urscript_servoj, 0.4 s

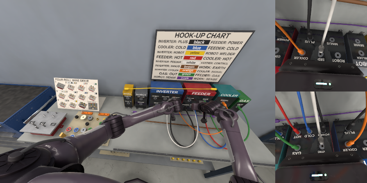R joints 33 19 -9 70 -42 -49 36, 722 -242 1033, 65 16 -75, -24 97 0, 18. L joints 49 -1 -60 63 -5 -75 75, 674 -42 1036, 65 16 -74, -24 97 0, 18. Torso joints 888. Base. Camera 137 25 1607, 71 24 -66, 32 -95 0
servoj([0.5767, 0.3323, -0.1506, 1.2205, -0.7267, -0.8478, 0.6245]) # right
rq_move(214) # right
servoj([0.8550, -0.0168, -1.0557, 1.0931, -0.0932, -1.3099, 1.3116]) # left
rq_move(214) # left
set_torso([0.888])
set_base([0.000, 0.000, 0.0000])

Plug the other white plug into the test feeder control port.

servoj([0.5818, 0.3281, -0.1564, 1.2141, -0.7194, -0.8490, 0.6226]) # right
rq_move(255) # right
servoj([0.8549, -0.0122, -1.0500, 1.0919, -0.0953, -1.3054, 1.3084]) # left
rq_move(254) # left
set_base([0.000, 0.000, 0.0002])
